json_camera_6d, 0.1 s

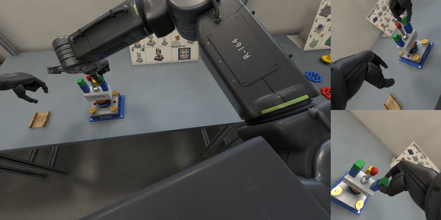R -248 -120 531, -3 52 85, -12 -85 52, 8, tips 13 25 104, 13 55 105, 5 38 52, -9 35 47, -19 35 42. L -441 -52 486, 0 53 85, -31 80 -51, 21, tips 13 -16 104, 13 -63 105, 5 -36 62, -8 -33 55, -18 -33 50. Base. Head -23 57. Camera 583, 0 -54 -84
{"right": {"position": [-0.248, -0.120, 0.531], "rotation": [-0.993, 0.087, -0.085, -0.118, -0.849, 0.515], "gripper": 0.008, "thumb": [0.013, 0.025, 0.104], "index": [0.013, 0.055, 0.105], "middle": [0.005, 0.038, 0.052], "ring": [-0.009, 0.035, 0.047], "little": [-0.019, 0.035, 0.042]}, "left": {"position": [-0.441, -0.052, 0.486], "rotation": [0.950, 0.265, -0.163, -0.311, 0.803, -0.508], "gripper": 0.021, "thumb": [0.013, -0.016, 0.104], "index": [0.013, -0.063, 0.105], "middle": [0.005, -0.036, 0.062], "ring": [-0.008, -0.033, 0.055], "little": [-0.018, -0.033, 0.050]}, "base": [0.000, 0.000, 0.000], "head": [-0.399, 0.998]}

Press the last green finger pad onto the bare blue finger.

{"right": {"position": [-0.247, -0.119, 0.531], "rotation": [-0.993, 0.087, -0.084, -0.118, -0.849, 0.516], "gripper": 0.000, "thumb": [0.014, 0.038, 0.100], "index": [0.015, 0.042, 0.101], "middle": [0.005, 0.038, 0.052], "ring": [-0.009, 0.036, 0.046], "little": [-0.018, 0.035, 0.042]}, "left": {"position": [-0.440, -0.052, 0.486], "rotation": [0.950, 0.265, -0.162, -0.311, 0.803, -0.509], "gripper": 0.020, "thumb": [0.013, -0.016, 0.104], "index": [0.013, -0.062, 0.105], "middle": [0.005, -0.036, 0.062], "ring": [-0.008, -0.033, 0.055], "little": [-0.018, -0.033, 0.049]}, "base": [0.000, 0.000, 0.000], "head": [-0.398, 0.998]}
